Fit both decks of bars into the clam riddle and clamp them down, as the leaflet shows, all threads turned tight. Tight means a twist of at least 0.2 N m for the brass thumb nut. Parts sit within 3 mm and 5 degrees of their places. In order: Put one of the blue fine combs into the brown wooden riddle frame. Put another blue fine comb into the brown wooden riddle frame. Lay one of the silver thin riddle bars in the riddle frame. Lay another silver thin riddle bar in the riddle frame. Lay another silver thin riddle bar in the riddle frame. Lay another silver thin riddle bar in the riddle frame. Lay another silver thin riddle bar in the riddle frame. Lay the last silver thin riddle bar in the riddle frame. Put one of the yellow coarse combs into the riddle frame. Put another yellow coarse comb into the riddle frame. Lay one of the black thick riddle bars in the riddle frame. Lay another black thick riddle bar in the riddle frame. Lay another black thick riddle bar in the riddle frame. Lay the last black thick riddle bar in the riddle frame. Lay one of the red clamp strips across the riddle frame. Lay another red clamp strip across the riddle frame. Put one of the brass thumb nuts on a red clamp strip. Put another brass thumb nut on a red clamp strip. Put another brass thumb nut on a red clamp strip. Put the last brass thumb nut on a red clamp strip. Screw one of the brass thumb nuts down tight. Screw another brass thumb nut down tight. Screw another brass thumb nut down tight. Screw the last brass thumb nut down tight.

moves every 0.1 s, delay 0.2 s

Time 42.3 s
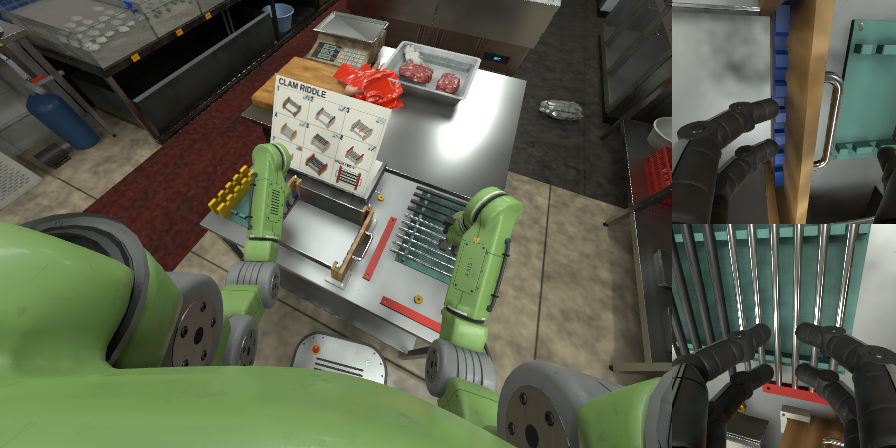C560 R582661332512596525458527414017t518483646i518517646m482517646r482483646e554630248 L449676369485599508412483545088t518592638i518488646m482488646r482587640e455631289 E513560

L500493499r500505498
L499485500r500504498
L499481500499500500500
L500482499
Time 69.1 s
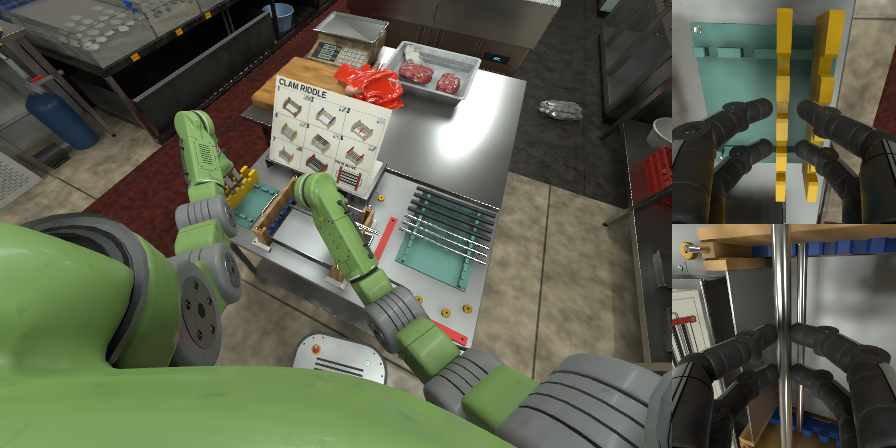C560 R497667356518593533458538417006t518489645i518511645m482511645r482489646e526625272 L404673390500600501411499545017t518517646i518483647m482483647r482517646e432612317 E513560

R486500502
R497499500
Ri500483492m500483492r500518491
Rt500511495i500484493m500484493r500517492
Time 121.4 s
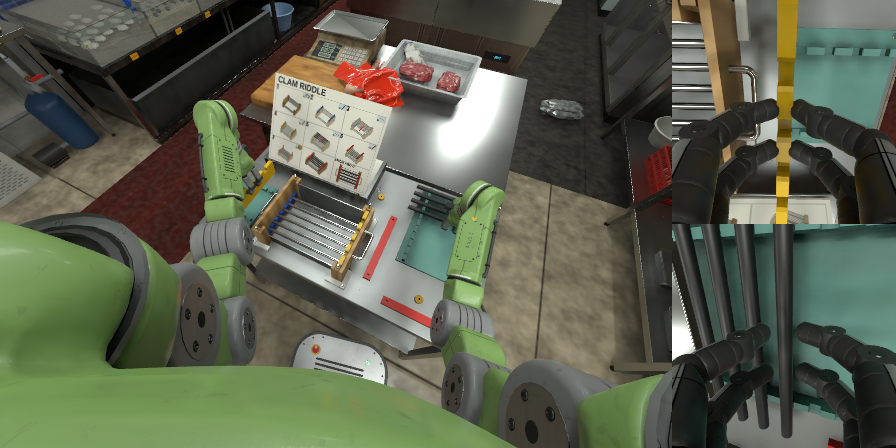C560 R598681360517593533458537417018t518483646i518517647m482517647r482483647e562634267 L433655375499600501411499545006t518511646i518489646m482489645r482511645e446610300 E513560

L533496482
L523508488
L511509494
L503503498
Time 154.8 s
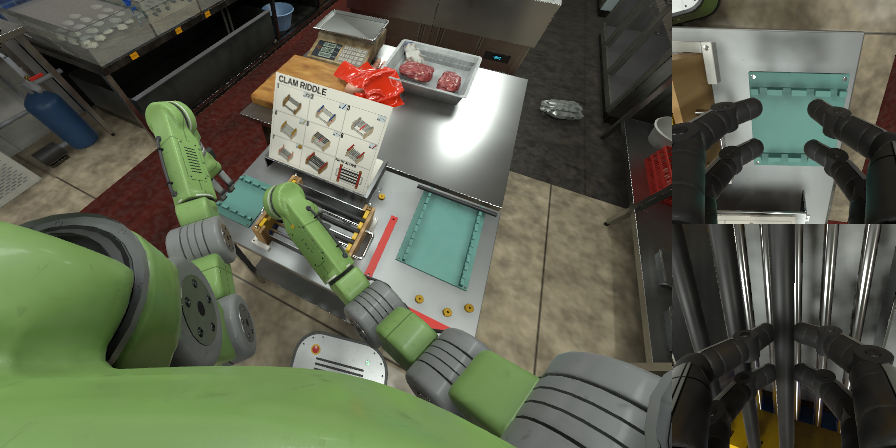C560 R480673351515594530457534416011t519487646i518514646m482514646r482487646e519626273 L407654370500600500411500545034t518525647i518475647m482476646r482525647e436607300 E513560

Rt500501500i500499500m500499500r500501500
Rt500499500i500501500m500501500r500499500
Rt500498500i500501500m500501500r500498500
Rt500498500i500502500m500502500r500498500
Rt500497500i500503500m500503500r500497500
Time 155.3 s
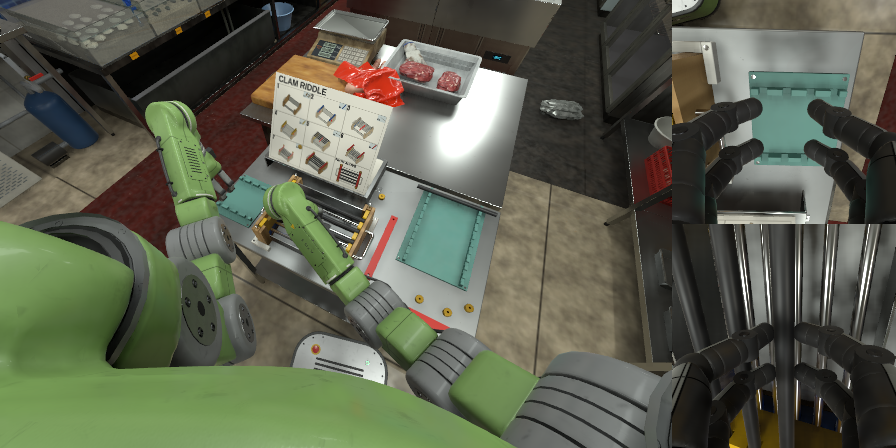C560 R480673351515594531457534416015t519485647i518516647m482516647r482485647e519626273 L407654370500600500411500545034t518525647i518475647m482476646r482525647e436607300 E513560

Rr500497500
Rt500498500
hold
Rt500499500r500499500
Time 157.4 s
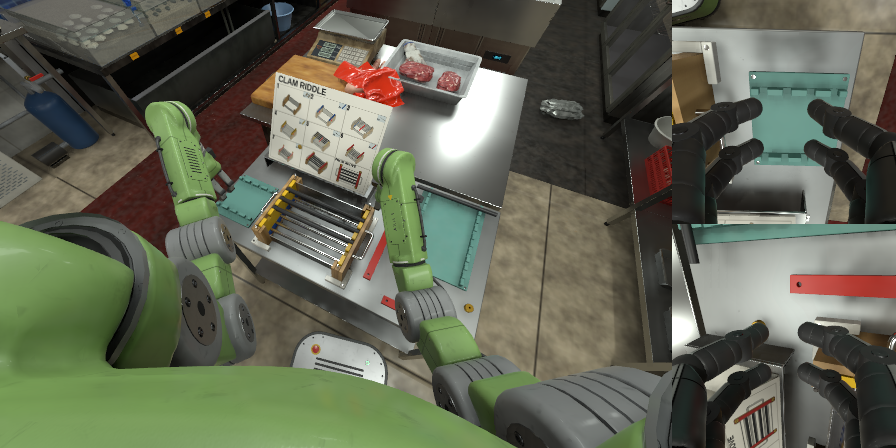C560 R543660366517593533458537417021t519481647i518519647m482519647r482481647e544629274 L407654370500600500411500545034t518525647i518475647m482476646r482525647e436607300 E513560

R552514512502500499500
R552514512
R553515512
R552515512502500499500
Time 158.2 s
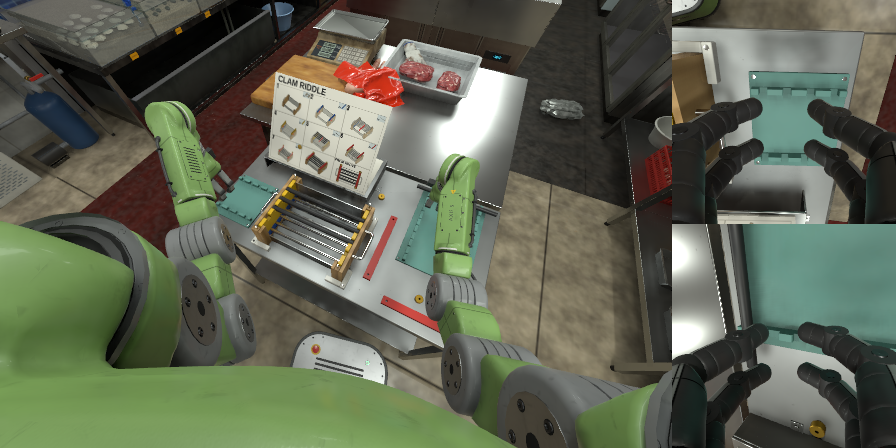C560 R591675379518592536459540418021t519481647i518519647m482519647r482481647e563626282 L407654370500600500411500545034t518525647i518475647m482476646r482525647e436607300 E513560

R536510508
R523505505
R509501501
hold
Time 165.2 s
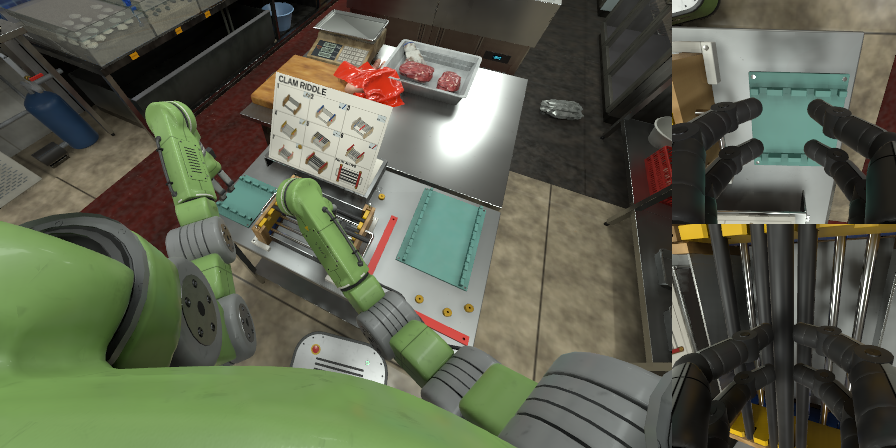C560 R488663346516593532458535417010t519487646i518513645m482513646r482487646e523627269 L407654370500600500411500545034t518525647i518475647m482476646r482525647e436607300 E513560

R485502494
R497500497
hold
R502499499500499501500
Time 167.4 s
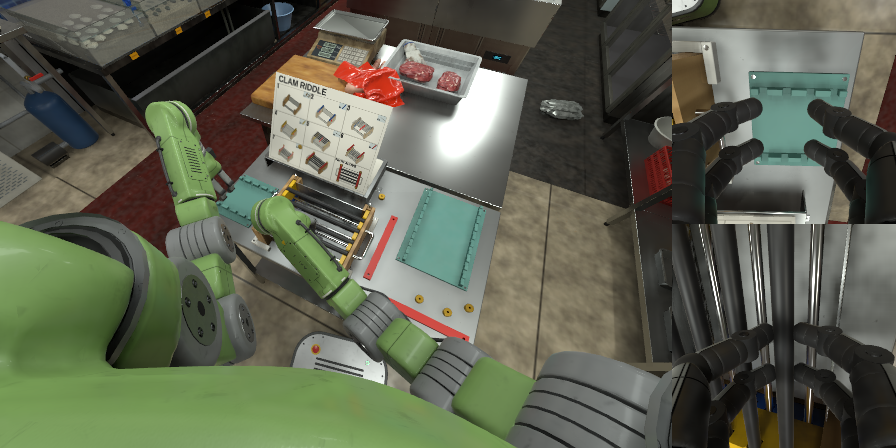C560 R475673342515594531458534416013t519486646i518515646m482515646r482485647e518628268 L407654370500600500411500545034t518525647i518475647m482476646r482525647e436607300 E513560

hold
hold
R500498498t500499500i500501500m500502500r500498500
R500488496t500498500i500501500
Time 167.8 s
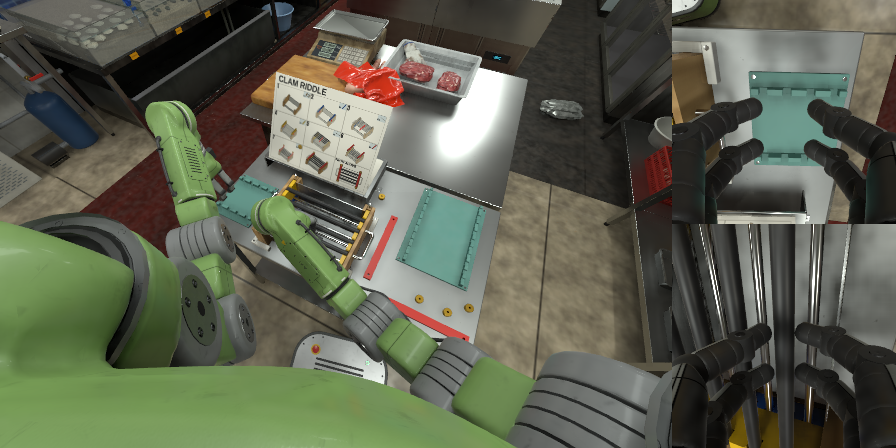C560 R475673342515594531458534416018t519483646i518517646m482517647r482483647e518628268 L407654370500600500411500545034t518525647i518475647m482476646r482525647e436607300 E513560

R503478495499498500500i500502500r500498500
R517476500497490499500m500501500
R532479506494482497500
R543486510493476497500
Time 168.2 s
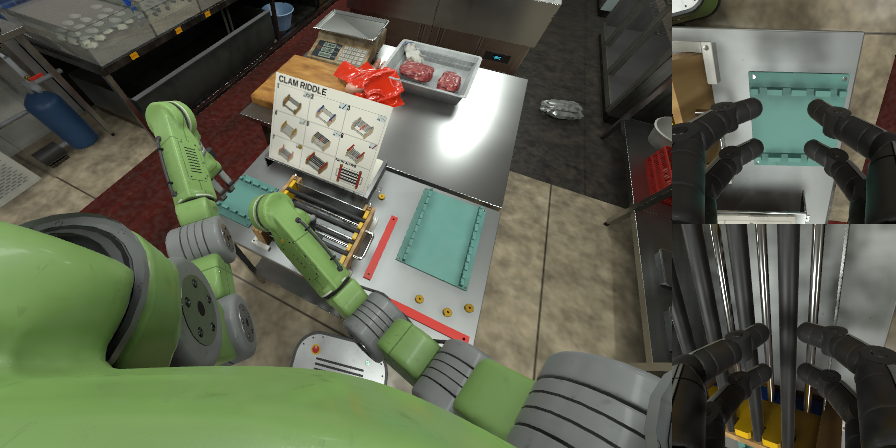C560 R477666341514594530463533413021t519481646i518519646m482518647r482481647e520627268 L407654370500600500411501545034t518525647i518475647m482476646r482525647e437607300 E513560

R547492511492473497500
R548495511492472496500
R548495511492472496500
R548496511492472496500
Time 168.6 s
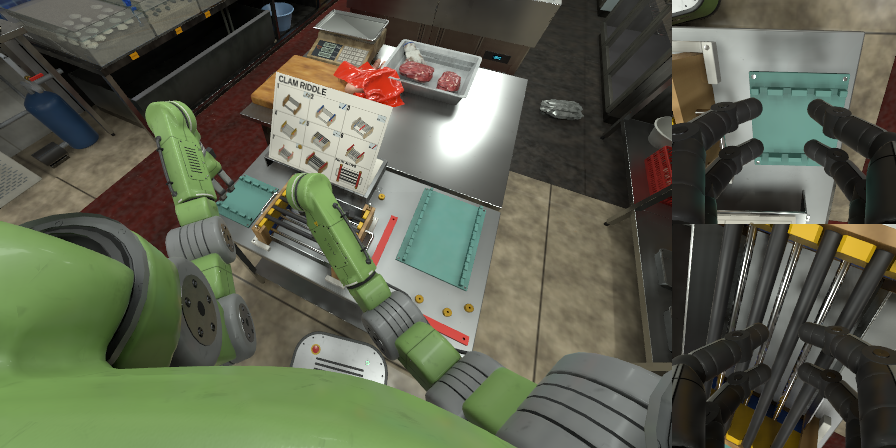C560 R493662345508597524496525403022t519481646i518519646m482519647r482481647e527627268 L407654370500600500411500545034t518525647i518475647m482476646r482525647e436607300 E513560

R547495511492471497500
R547495511492471497500
R548496512492472497500
R548501512493472497500
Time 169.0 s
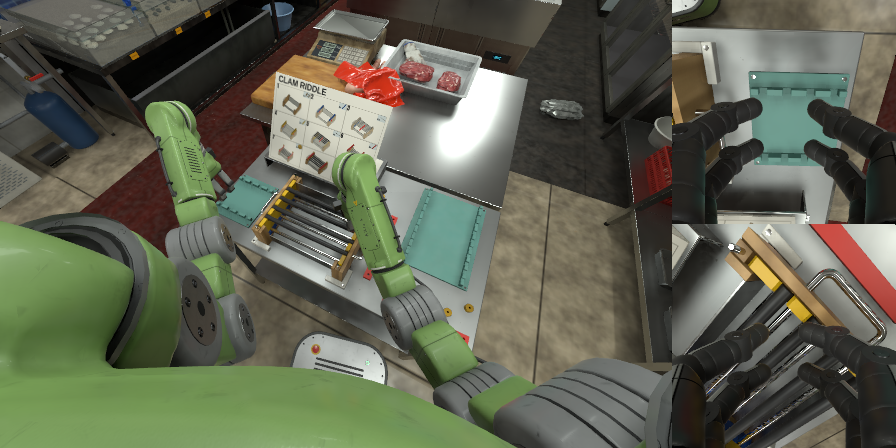C560 R516660351504599514543511410022t519481646i518519646m482519647r482481647e537623273 L407654370500600500411500545034t518525647i518475647m482476646r482525647e436607300 E513560

R547507511494472498500
R543518510494473500500
R539528508495476501500
R531536506497481501500
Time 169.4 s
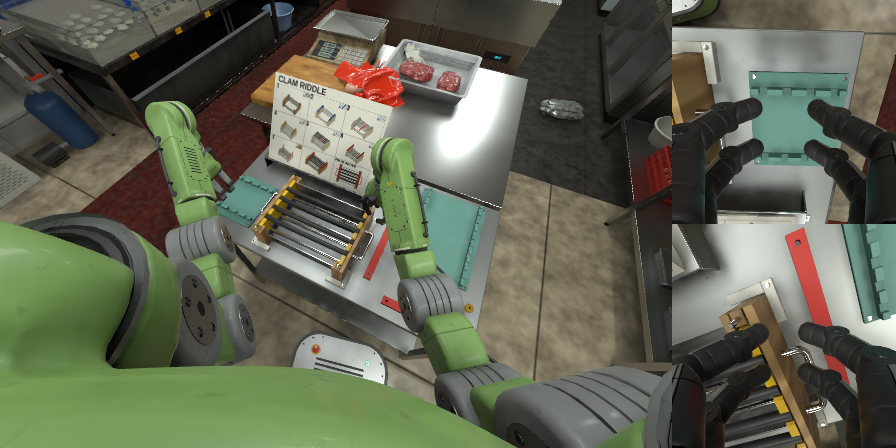C560 R536664356502600504576501435022t519481646i518519646m482519647r482481647e544619279 L407654370500600500411500545034t518525647i518475647m482476646r482525647e436607300 E513560

R524541505498486500500
R515536503499491500500
R507526500500495500500
R503514499501498500500
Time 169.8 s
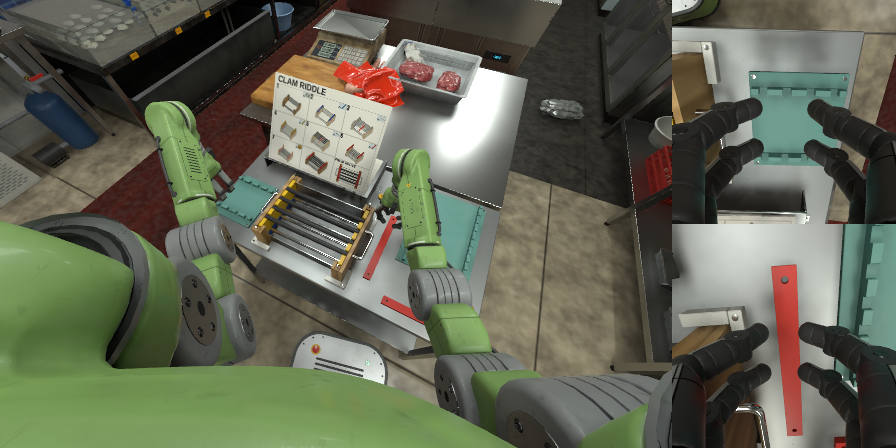C560 R546678358500600499588499452022t519481646i518519646m482519647r482481647e548620281 L407654370500600500411500545034t518525647i518475647m482476646r482525647e436607300 E513560

R501504499
hold
hold
R499510500t500496500i500503500m500503500r500497500
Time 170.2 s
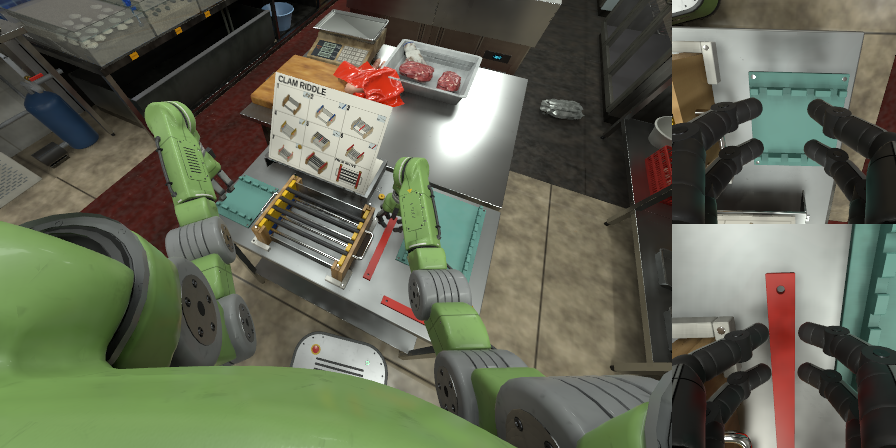C560 R547684358500600499589500455022t519481646i518519646m482519647r482481647e549622281 L407654370500600500411500545034t518525647i518475647m482476646r482525647e436607300 E513560

R499520500t500492500i500508500m500508500r500492500
R499523499
R500520499
R501511499
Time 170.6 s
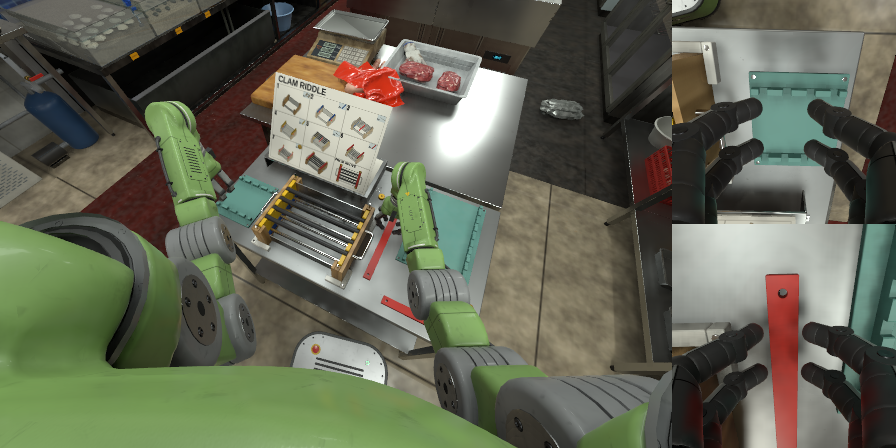C560 R547689359500600499589500455032t519476646i518524646m482523647r482476647e549623282 L407654370500600500411500545034t518525647i518475647m482476646r482525647e436607300 E513560

hold
hold
hold
R500500499t500502500i500498500m500497500r500502500
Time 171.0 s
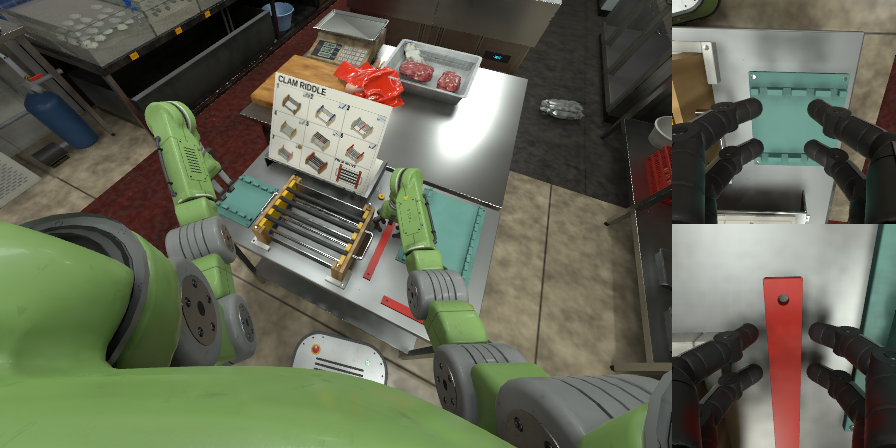C560 R547694359500600500589500455037t519473646i518527646m482527647r482474646e549625282 L407654370500600500411500545034t518525647i518475647m482476646r482525647e436607300 E513560

Rt500504500i500496500m500495500r500505500
Ri500496500m500495500
Rt500504500i500496500m500495500r500505500
Rt500504500i500496500m500495500r500505500
Rt500504500i500496500
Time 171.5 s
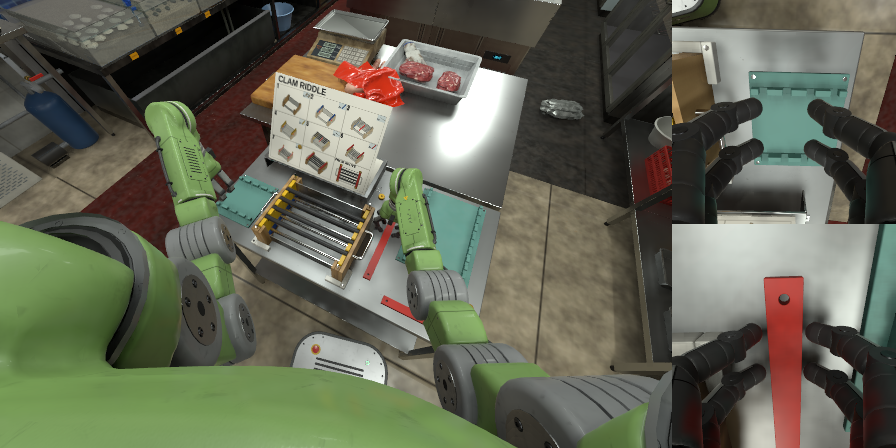C560 R547694359500600500589500455030t519477646i518523646m482523647r482478646e549624282 L407654370500600500411500545034t518525647i518475647m482476646r482525647e436607300 E513560

Rt500501500i500497499m500496499r500503499
Rt500509496i500486495m500485494r500514494
Rt500516493i500476490m500475489r500524489
Rt500516493i500476490m500475489r500525489
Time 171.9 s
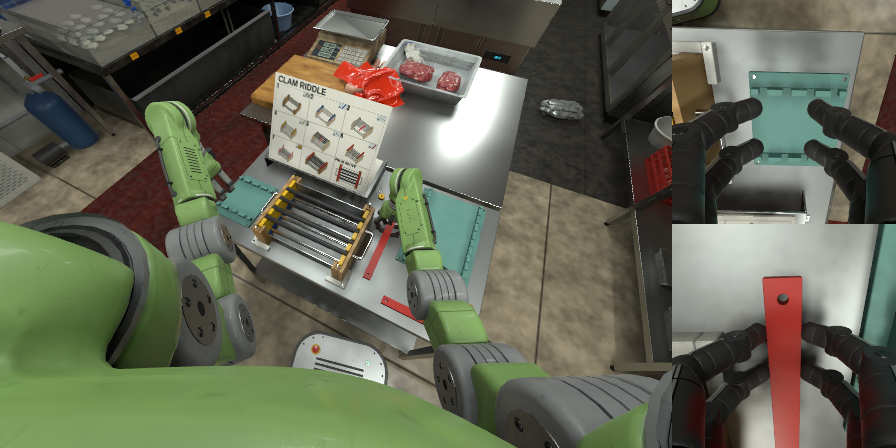C560 R547694359500600500589500455022t519481646i518519646m482519646r482481646e549624282 L407654370500600500411500545034t518525647i518475647m482476646r482525647e436607300 E513560

Rm500475489r500525489
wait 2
R502486498
R503472496501502500500
R506459490501507500500
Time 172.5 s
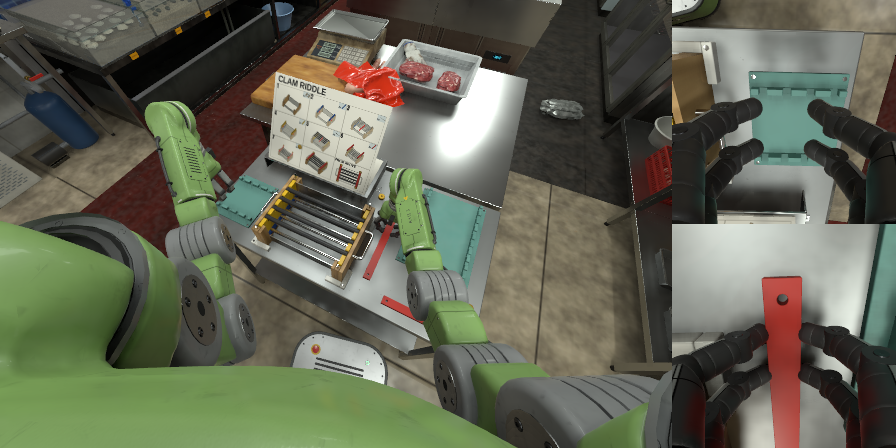C560 R547693359500600500589500455020t519482645i518518645m482518646r482482645e549625282 L407654370500600500411500545034t518525647i518475647m482476646r482525647e436607300 E513560

R510453484499511500500
R513449481499514500500
R514452480499516500500
R517459475499522501500e506493486
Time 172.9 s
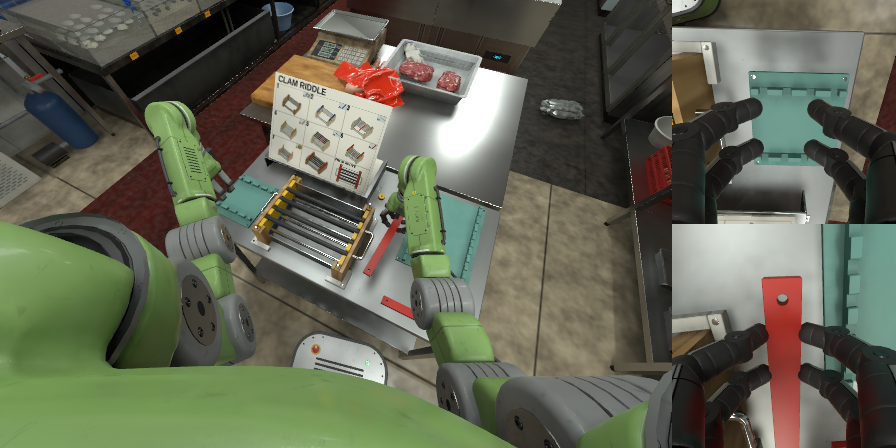C560 R550676354500600501583500445020t519482645i518518645m482518646r482482645e550623277 L407654370500600500411501545034t518525647i518475647m482476646r482525647e436607300 E513560

R519468470499527501500
R519476468499530500500
R517482469499531500500
R514485472499532500500
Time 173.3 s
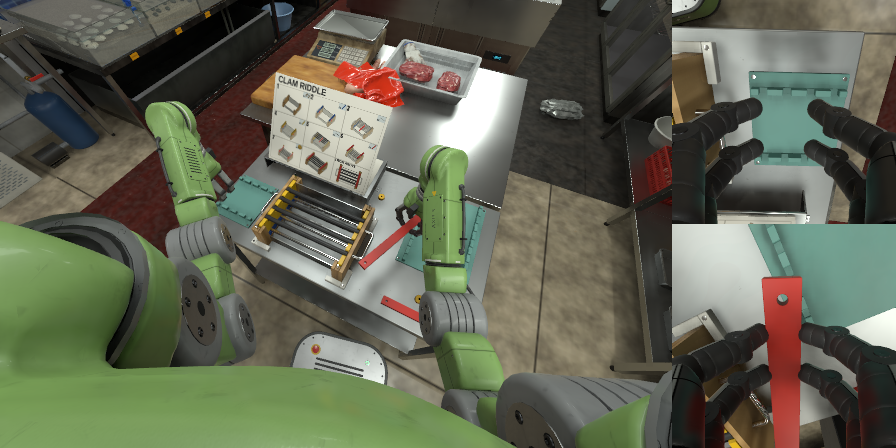C560 R557660343500600502559502420020t519482645i518518645m482518646r482482645e552621270 L407654370500600500411501545034t518525647i518475647m482476646r482525647e436607300 E513560

R511488475499532500500
R507490479499532501500
R504492481499532501500
R501493483499531500500
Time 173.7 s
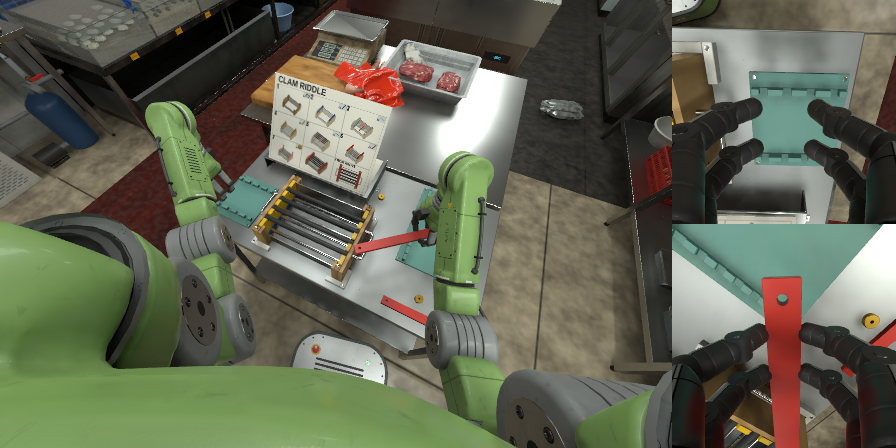C560 R562653331500600502510502401020t519482645i518518645m482518646r482482645e553620259 L407654370500600500411500545034t518525647i518475647m482476646r482525647e436607301 E513560

R498494485499531500500
R494495488500531501500
R491495490500531501500
R488495493500531501500e497488493 Le500501501
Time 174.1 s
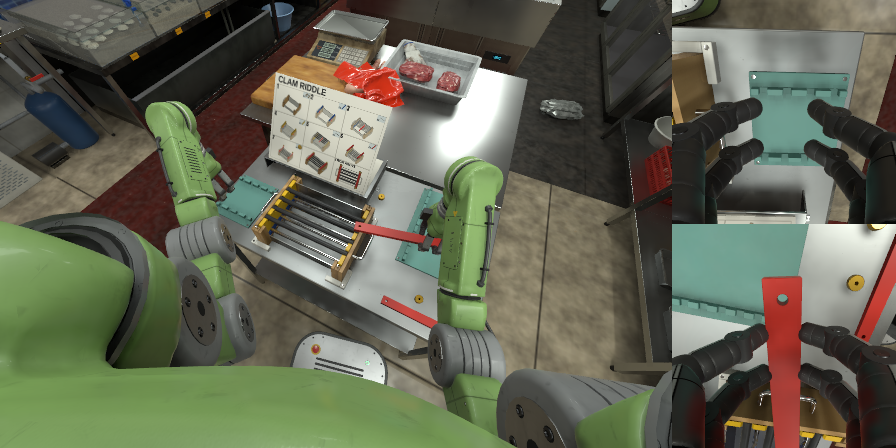C560 R561651325501600502464502407020t519482645i518518645m482518646r482482645e552618253 L407654370500600500411500545034t518525647i518475647m482476646r482525647e436607301 E513560

R484495496500531501500e497490496
R480495498500531501500e496496500
R477496499500531501500e496499502
R473497502500531501500e495500505
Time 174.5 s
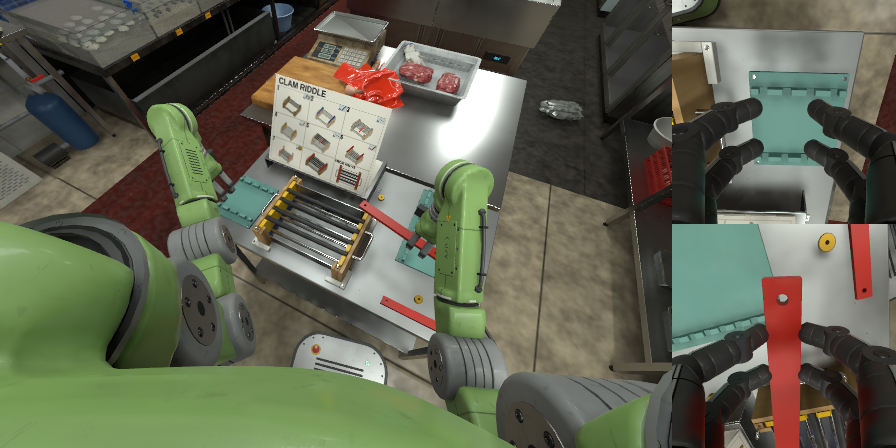C560 R556650324501600501430502429020t519482645i518518645m482518646r482482645e551616251 L407655370500600500411500545034t518525647i518475647m482476646r482525647e436608301 E513560

R469498503500531501500e494499506
R466499501501531501500e493500506
R463499499501531501500e492500503 Le500496500
R461502495501531501500e492504503
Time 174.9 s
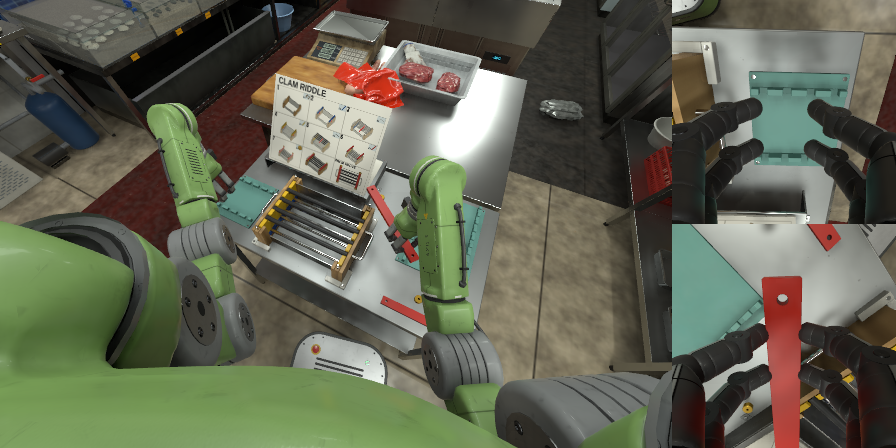C560 R543649325501600501405501468020t519482645i518518645m482518646r482482645e549615252 L407655370500600500411500545034t518525647i518475647m482476646r482525647e436608301 E513560

R460505493501531501500e491506501
R460515491500531501500e492512500 Le500501501
R462522490500529502500
R470523491501524501500e494516496
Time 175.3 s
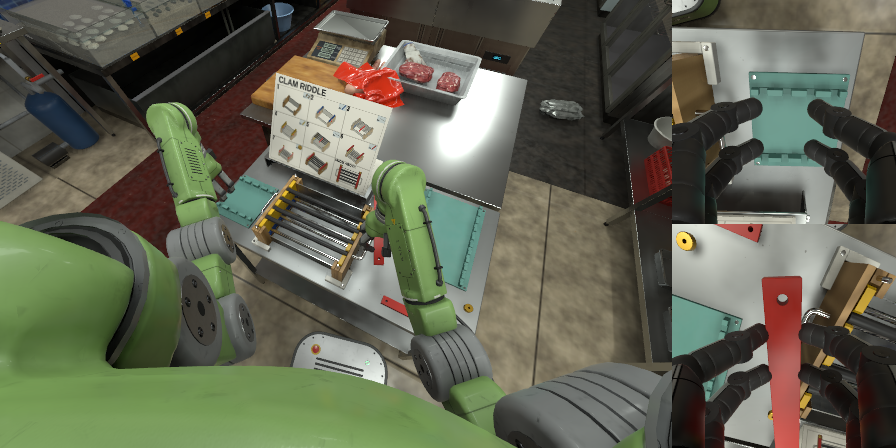C560 R526651323502600501401501514020t519482645i518518645m482518646r482482645e545616253 L407654370500600500411500545034t518525647i518475647m482475646r482525647e436607301 E513560

R479518493501517501500
R489510495501509501500
R498503497501503501500
R501499499
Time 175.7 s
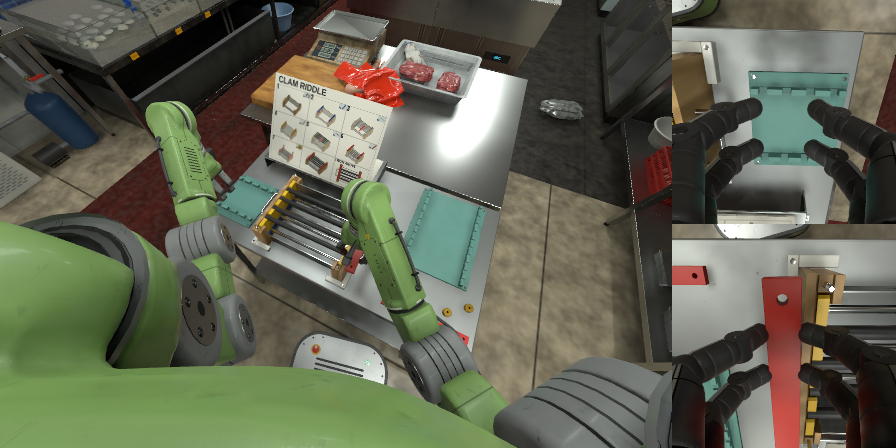C560 R513660320502600501411501545020t519482645i518518645m482518646r482482645e542622252 L407654370500600500411500545034t518525647i518475647m482476646r482525647e436606300 E513560

hold
hold
hold
hold
R501500499
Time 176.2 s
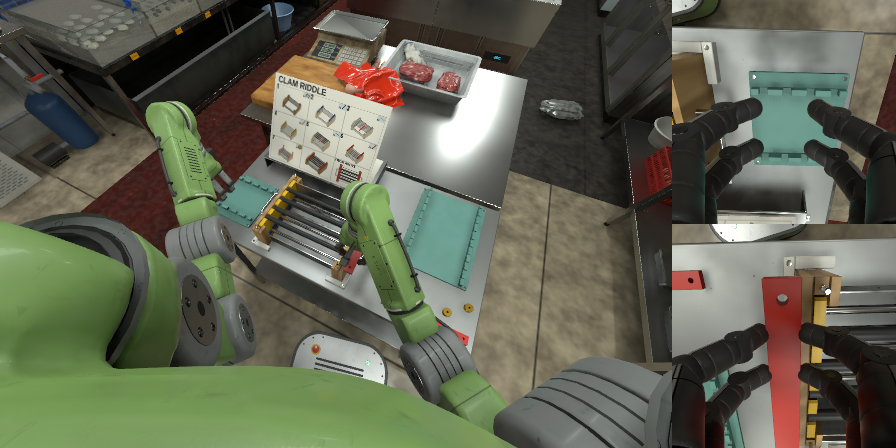C560 R513660320501600502411500545020t519482645i518518645m482518646r482482645e542623252 L407654370500600500411500545034t518525647i518475647m482475646r482525647e436606300 E513560

hold
hold
hold
R494500502e497497504
R487502506e494496508
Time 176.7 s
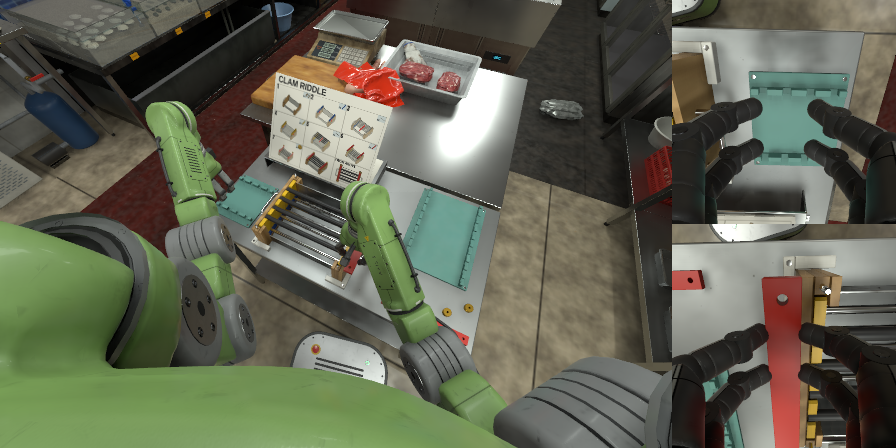C560 R513660320501600502411500545020t519482645i518518645m482518646r482482645e542623252 L407654370500600500411500545034t518525647i518475647m482476646r482525647e436606300 E513560

R483503508501501500500e492498511
R484504507
R489505504
R495506502
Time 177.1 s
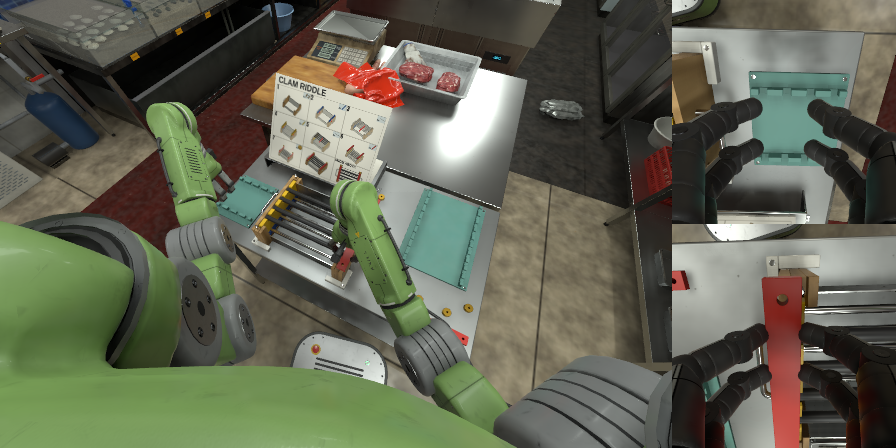C560 R507662323501600502411500546020t519482645i518518645m482518646r482482645e539622256 L407654370500600500411500545034t518525647i518475647m482476646r482525647e436607300 E513560

R499507500
R501505499
R501503498
hold
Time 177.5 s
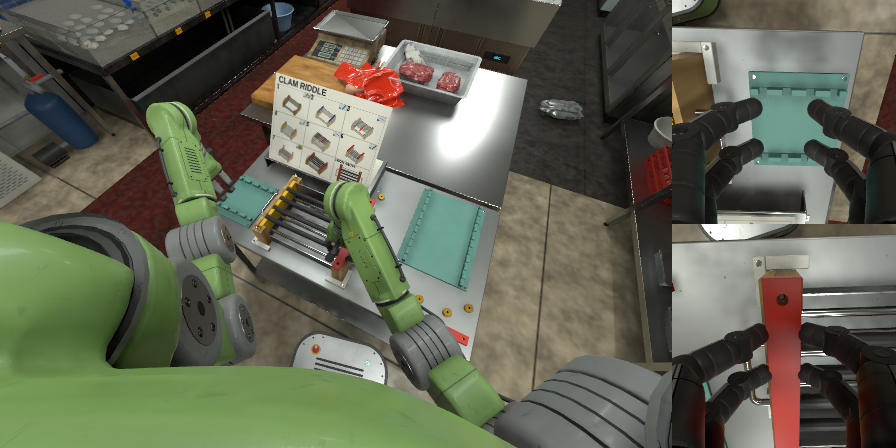C560 R505665324501600502411500546020t519482645i518518645m482518646r482482645e539623257 L407654370500600500411500545034t518525647i518475647m482476646r482525647e436607300 E513560

hold
R501499499
R501498499i500477490r500524490
R501492499
R503487498
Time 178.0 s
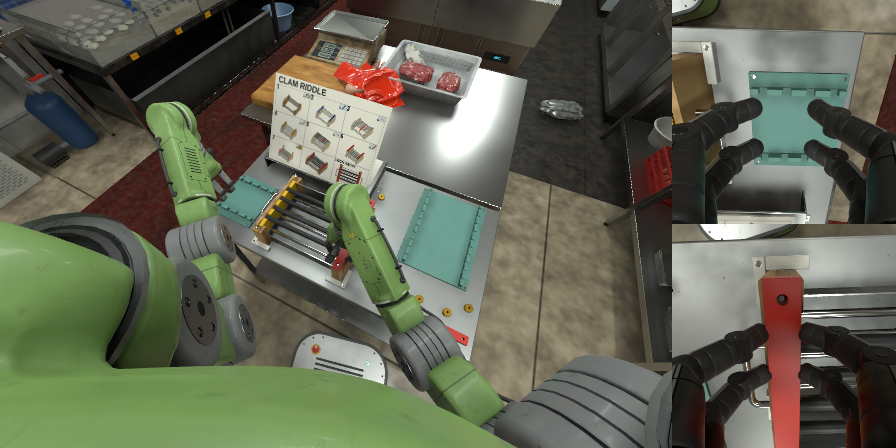C560 R505665324501600502411500546020t519482645i518518645m482518646r482482645e539624257 L407654370500600500411500545034t518525647i518475647m482476646r482525647e436607300 E513560

R509489494
R516493491
R519496490
R517498490
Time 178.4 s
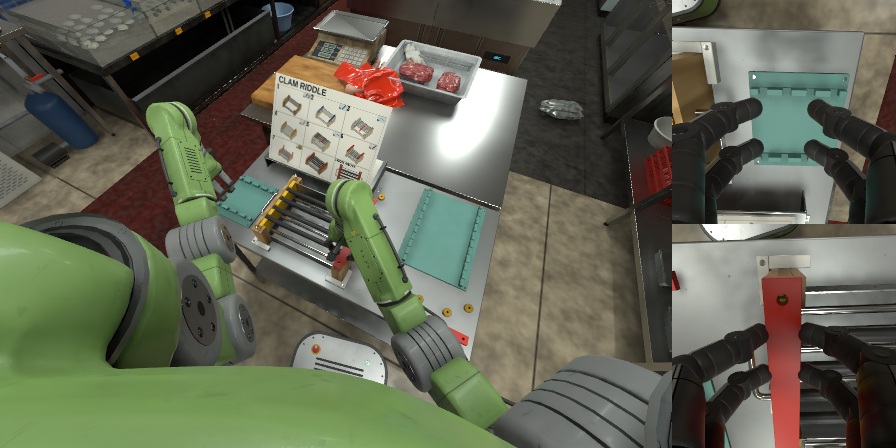C560 R508661323501600502411500546020t519482645i518518645m482518646r482482646e541622254 L407654370500600500411501545034t518525647i518475647m482475646r482525647e436607300 E513560

R511499494500500500500
hold
Rm500476490
hold
